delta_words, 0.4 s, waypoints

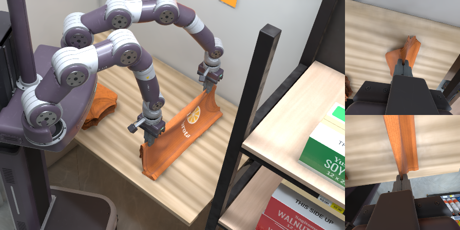R 40 1373 1146, 0 100 0, 80 0 -61, 5. L 273 1371 1448, 2 100 3, 79 0 -61, 5. Base. Camera 1519, 7 73 68, 100 -9 0

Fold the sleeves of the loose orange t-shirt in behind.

R right 19 up 20 near 13 tipaway 0 open 2 L right 19 up 19 near 15 tipnear 2 tipleft 2 open 2 B500500499
